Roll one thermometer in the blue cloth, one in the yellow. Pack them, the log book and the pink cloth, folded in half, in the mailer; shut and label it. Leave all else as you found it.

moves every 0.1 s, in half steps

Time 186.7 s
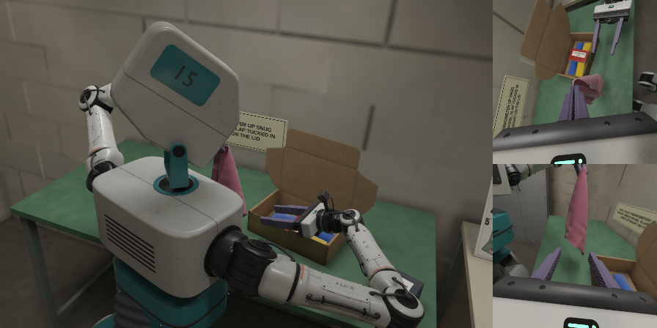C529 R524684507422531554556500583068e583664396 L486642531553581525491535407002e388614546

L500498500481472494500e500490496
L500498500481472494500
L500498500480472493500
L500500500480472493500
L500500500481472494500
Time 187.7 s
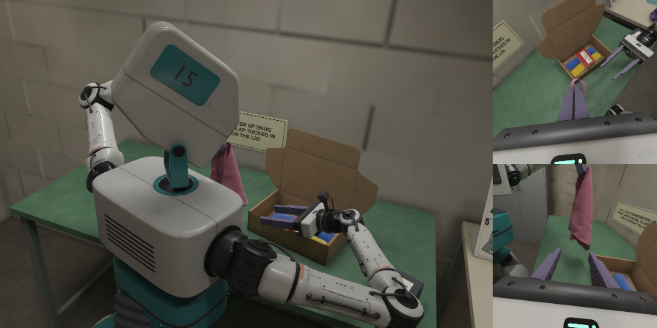C529 R524684507422531554556500583068e583664396 L486641531550584523545498411002e389612546

L500498500481470494500e498490494
L500498500481470494500
L500498500483470494500
L500498500483470494500
L500498500481472494500
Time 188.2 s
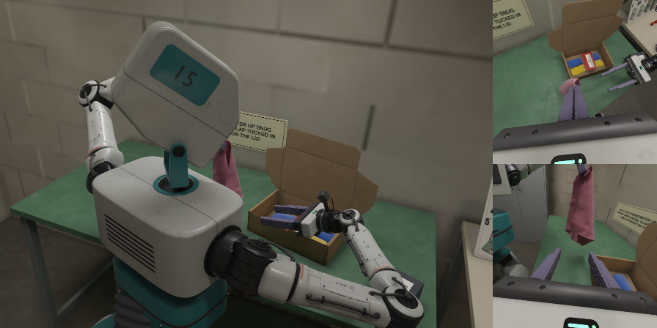C529 R524684507422531554556500583068e583664396 L486641531548585522568480429002e390610545

L500500500481472494500
L500500500483470496500
L500498500483470496500
L502498499481470494500
L500498500481470494500
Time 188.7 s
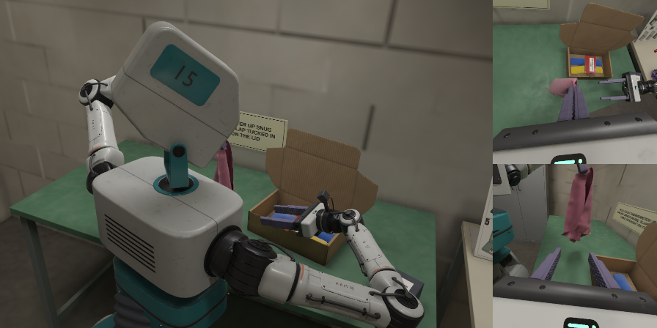C529 R524684507422531554556500583068e583664396 L487640531546586520583466455002e390609544

L500498500483470496500
L500498500483470496500
L500498500483470496500e498490494
L500498500483470496500
L499498498483468496500
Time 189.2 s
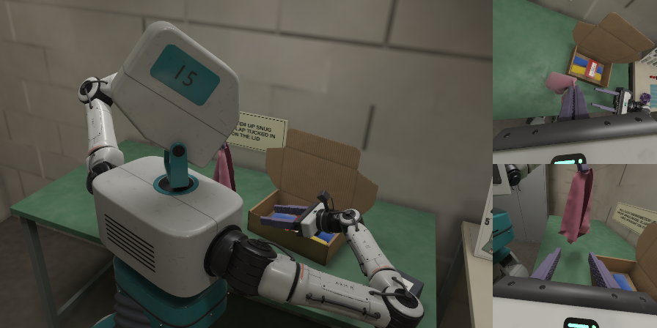C529 R524684507422531554556500583068e583664396 L486640531544588519590457487002e390607543

L500498500483468496500
L500498500483470496500
L500498500483470496500
L500498500483468496500
L500498500483468496500
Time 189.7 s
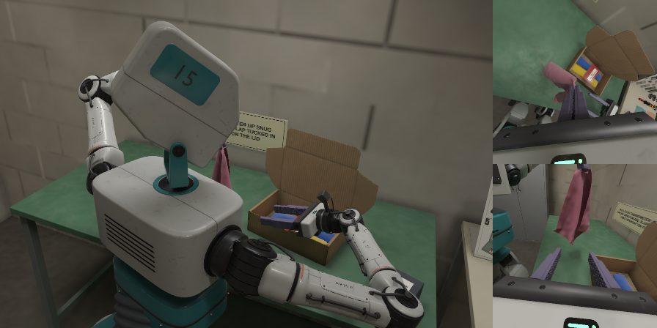C529 R524684507422531554556500583068e583664396 L486639531543589518587454517002e391605543

L500498500483470496500
L500500500484470497500
L500500500484470497500
L500498500484470497500e497490493
L500498500486472497500
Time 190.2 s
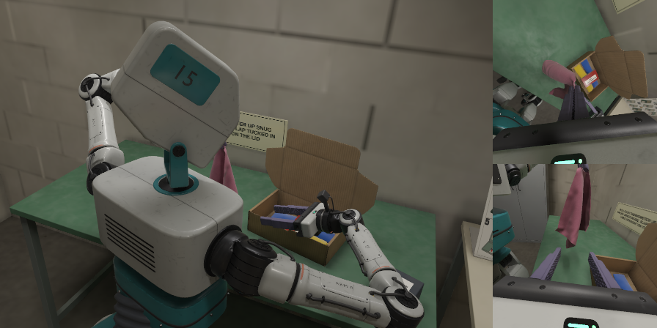C529 R524684507422531554556500583068e583664396 L486639531540590516575457551002e392603541

L500498500488476496500
L500498500488478496500
L500500500490480497500
L500500500491484499500
L500498500493488498500
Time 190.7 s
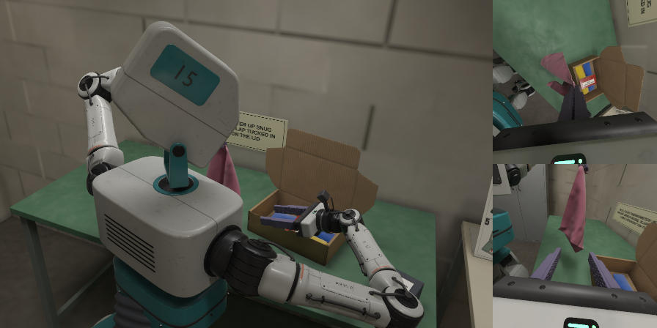C529 R524684507422531554556500583068e583664396 L486639531540591515561462569002e392602541

L500498500495490498500
L500500500496492500500
L500500500498494501500
hold
hold
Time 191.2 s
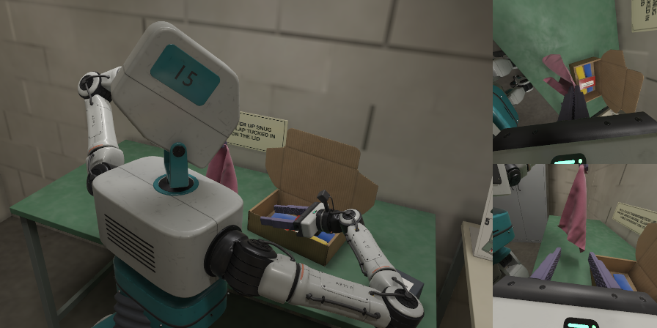C529 R524684507422531554556500583068e583664396 L487639531539591515556464574002e392602541

hold
hold
hold
hold
hold
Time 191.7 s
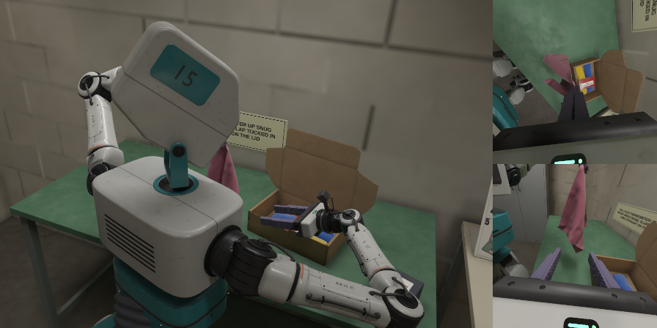C529 R524684507422531554556500583068e583664396 L487639531539591515557463574002e392602541

hold
hold
hold
hold
hold
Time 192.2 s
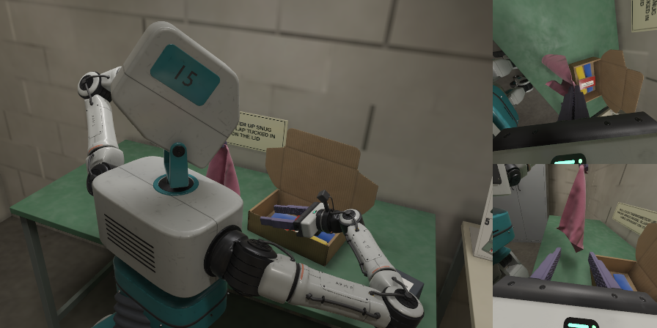C529 R524684507422531554556500583068e583664396 L486639531539591515557463574002e392602541

hold
hold
hold
hold
hold
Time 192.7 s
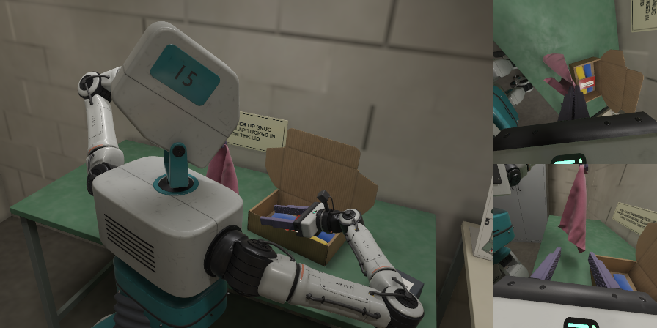C529 R524684507422531554556500583068e583664396 L486639531539591515557463574002e392602541

hold
hold
hold
hold
hold
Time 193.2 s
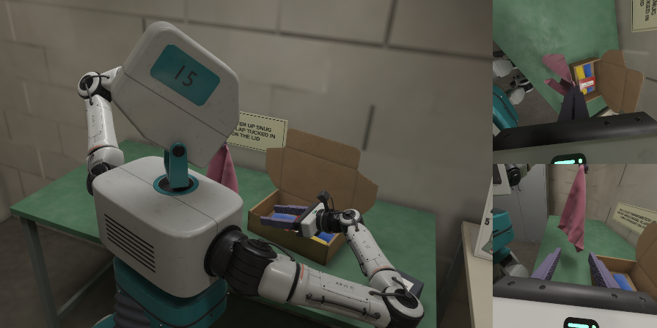C529 R524684507422531554556500583068e583664396 L486639531539591515557463574002e392602541

hold
hold
hold
hold
hold
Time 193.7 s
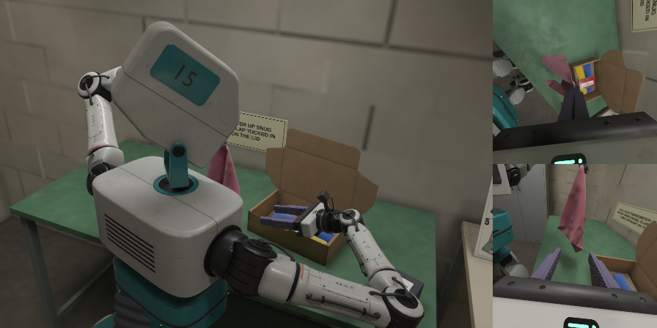C529 R524684507422531554556500583068e583664396 L486639531539591515557463574002e392602541

hold
hold
hold
hold
hold
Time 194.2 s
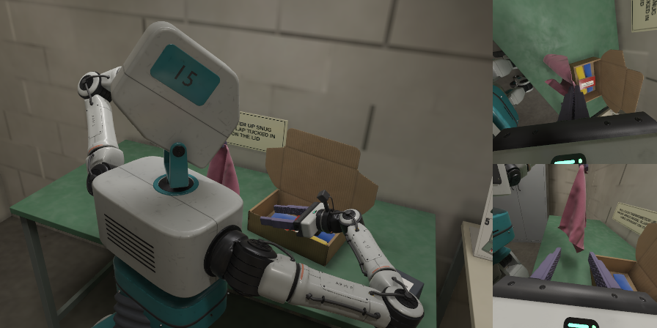C529 R524684507422531554556500583068e583664396 L487639531539591515557463574002e392602541

hold
hold
hold
hold
hold
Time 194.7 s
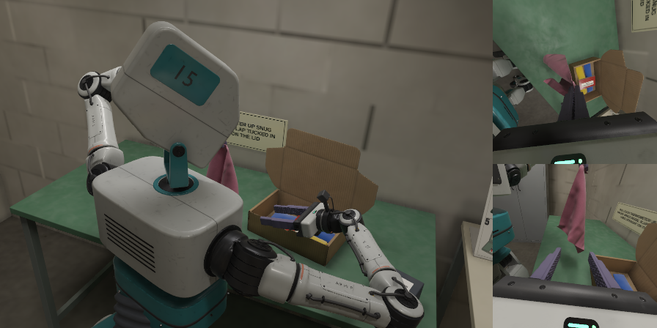C529 R524684507422531554556500583068e583664396 L487639531539591515557463574002e392602541

hold
hold
hold
hold
hold
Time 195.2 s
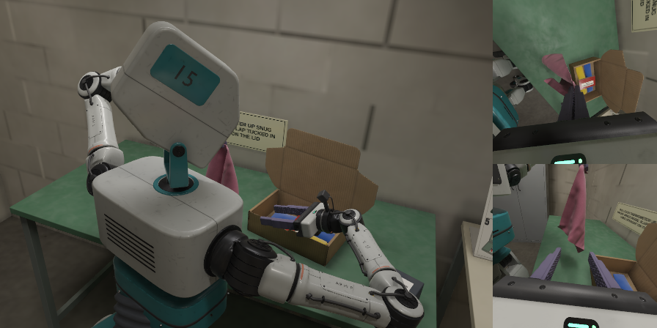C529 R524684507422531554556500583068e583664396 L486639531539591515557463574002e392602541

hold
hold
hold
hold
hold
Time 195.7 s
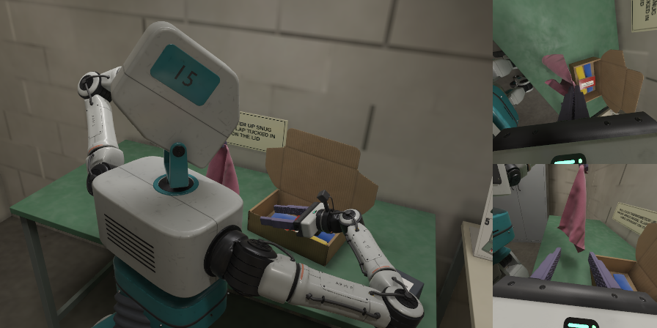C529 R524684507422531554556500583068e583664396 L486639531539591515557463574002e392602541

hold
hold
hold
hold
hold
